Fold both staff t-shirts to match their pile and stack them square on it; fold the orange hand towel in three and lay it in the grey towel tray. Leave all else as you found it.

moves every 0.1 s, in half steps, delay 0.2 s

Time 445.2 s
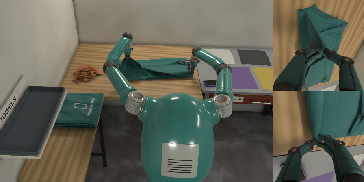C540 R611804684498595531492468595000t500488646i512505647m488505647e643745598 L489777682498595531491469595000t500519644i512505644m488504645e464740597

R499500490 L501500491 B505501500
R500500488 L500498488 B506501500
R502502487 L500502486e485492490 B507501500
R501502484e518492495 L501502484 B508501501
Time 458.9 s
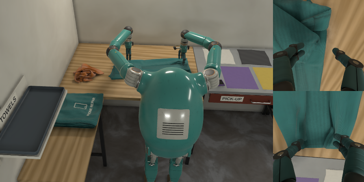C540 R597802720500600500491500600083t500449646i512550647m488550647e641739659 L490800730499600505491495600078t500548646i512453647m488453647e462748658

R458504494 L523502465496500499500
R458502494 L525500466
R457502496502500501500 L524500468496500499500
R460504495 L521502468
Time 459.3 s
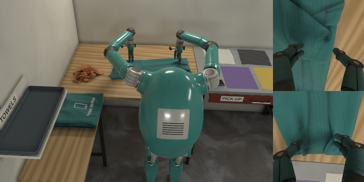C540 R588802719500600500491500600084t500449646i512550647m488550647e635740661 L495800723500600503491497600079t500549646i512453647m488452647e458748656

R463504495 L520502470
R466506497 L518502473497500498500
R468510498 L517508475
R471518497 L514516478
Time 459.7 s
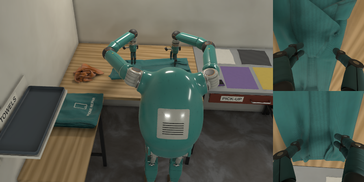C540 R579803718500600500491500600084t500449646i512550647m488550647e630741662 L500801715500600500491500600079t500549646i512453647m488452647e456749655

R473522497 L513524480
R478526497 L511528483
R481526497 L510530485
R485522497 L508526488500498500500
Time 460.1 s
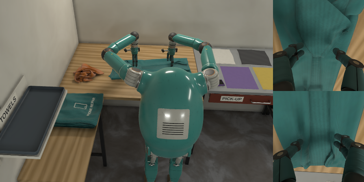C540 R574807717500600500491500600084t500449646i512550647m488550647e625743662 L502805712500600500491500600079t500549646i512453647m488452647e455751654

R491514499 L504516493
hold
R500500500
hold
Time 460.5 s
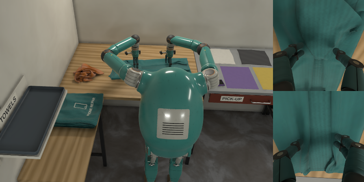C540 R572811717500600500491500600084t500449646i512550647m488550647e623745663 L503809710500600500490500600079t500549646i512453647m488452647e454753653

hold
R500502500 L500502500
R500504500 L500504500
R500506500 L500504500
R500504500 L500504500
R500504500 L500506500
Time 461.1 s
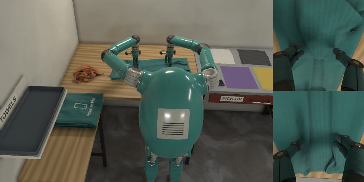C540 R572811717500600500491500600084t500449646i512550647m488550647e623746663 L503809710500600500490500600079t500549646i512453647m488452647e454753653

R500504500
R500504500 L500504500
R500504500 L500504500
R500504500 L500506500
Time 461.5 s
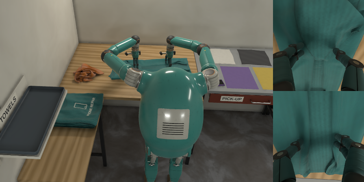C540 R572812717500600500491500600084t500449646i512550647m488550647e623746663 L503810710500600500490500600079t500549646i512453647m488452647e454754653

R500504500
R500504500 L500504500
R500504500 L500504500
R500504500
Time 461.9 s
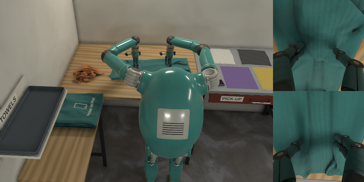C540 R572813717500600500491500600084t500449646i512550647m488550647e623747663 L503811710500600500490500600079t500549646i512453647m488452647e454754653

hold
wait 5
R500502500 L500502500
L500504500
R500504500 L500506500
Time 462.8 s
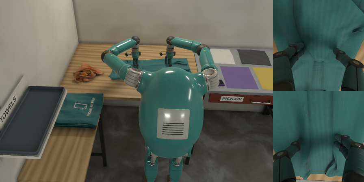C540 R572813717500600500491500600084t500449646i512550647m488550647e623747663 L503812710500600500490500600079t500549646i512453647m488452647e454754653

R500504500 L500504500
R500506500 L500504500
L500504500
R500504500t500499500 L500506500
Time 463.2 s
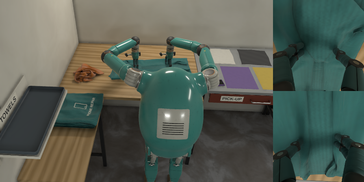C540 R572814717500600501491499600084t500449646i512550647m488550647e623747663 L503813710500600500490500600079t500549646i512453647m488452647e454755653

hold
L500502500
hold
hold
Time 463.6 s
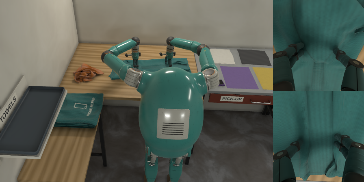C540 R572814717500600501491499600085t500448646i512550647m488550647e623747663 L503813710500600500490500600079t500549646i512453647m488452647e454755653

hold
Rm500500499 L500502500
R500506500 L500504500
Rt500499499 L500506500
R500504500m500501500 L499506502
Ri500501500 L499506502
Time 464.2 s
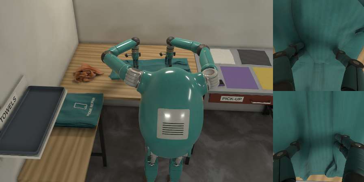C540 R572814717500600501491499600085t500448646i512550647m488550646e623747663 L503814710500600500490500600079t500549646i512453647m488452647e454755653

L500506500
hold
Rt500500501m500500501 L500504500
Li500499500
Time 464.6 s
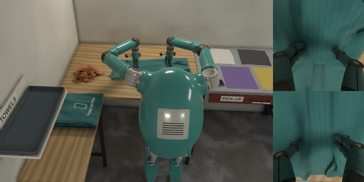C540 R572814717500600501491499600086t500448645i512550646m488551646e623747663 L503815710500600500490500600079t500549646i512453647m488452647e454756653

Rt500501501i500501500
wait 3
Rm500501500 L499504502m500499500
hold
Li500499500
Ri500501500 L500504500
hold
hold
R500506500t500500499
Lt500501499
Li500499500
hold
Lm500499500
hold
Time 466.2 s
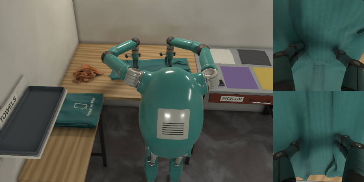C540 R572814717500600501491499600085t500448645i512550646m488551647e623747663 L503815710500600500490500600080t500549645i512452646m488452646e454756653

R500504500498498499500t500500501 L500504500
R499504502498496499500 L500504493500496500500
R499506504498492499500i500501501 L500504488502494501500t500500501i500498501
R498504506498490499500 L501504484502492501500
R497504508497488501500 L502504482500490500500
R497506508497488501500t500501500 L503506481500488500500m500498500
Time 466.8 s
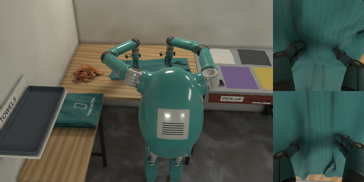C540 R572814718500600501486499599086t500448646i512551647m488551647e622748663 L503815707500600500486500599080t500550646i512453647m488452646e453756652

R497506508498488499500i500501500 L503506481500488500500
R496504509498486499500 L503506478500488500500t500499500i500497500
R496504509498486499500t500501500 L504506476500486500500
R496506509498486499500 L505506474500486500500
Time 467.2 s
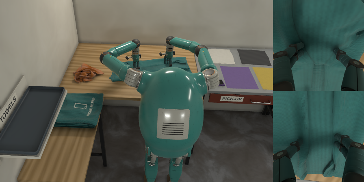C540 R571814720500600500476500597085t500448646i512551647m488551647e619748663 L504815703500600500477500597079t500549646i512453647m488452646e451756651

R495506511498484499500 L506506473500486500500
R492504512497484501500 L506504473502484501500m500498501
R493504510497484501500i500501499 L506506473502484501500i500497500
R495506511498482499500 L509506472500484500500i500496499
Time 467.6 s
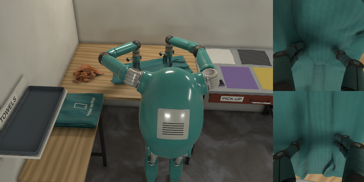C540 R570814722500600500467500595085t500448646i512550647m488551647e615749663 L505815698499600500468500595079t500549646i512453647m488452646e449756649

R496504509500482500500 L514506471500484500500
R496504509500484500500 L516506472501484498500m500498500
R498504511498484499500 L516504472501482498500
R499504509498484499500 L518504473500484500500i500498500
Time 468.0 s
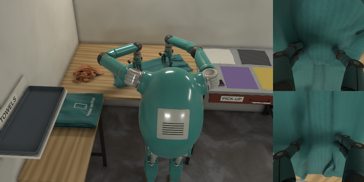C540 R569814724500600500455500589085t500448646i512551646m488550647e612750662 L508815692500600500456500590080t500549646i512451646m488452647e448756648

R500504507500484500500i500501501 L519504474500484500500
R502504508500484500500 L521504475500486500500i500499500
R503504509498486499500 L520504477500486500500
R503504507498486499500m500501499 L520504480500486500500t500500499i500499500
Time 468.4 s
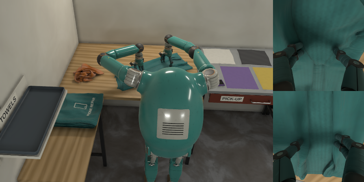C540 R570814726500600500445500584085t500448646i512551647m488550647e609751662 L512815687500600500446500584080t500549646i512450646m488452647e448757648

R501506506498486499500 L520504480500486500500i500500501m500498499
R501506506500488500500 L520504480500488500500
R499504504500488500500m500501500 L520504480500488500500
R499504504498488499500 L519504482500488500500t500500501
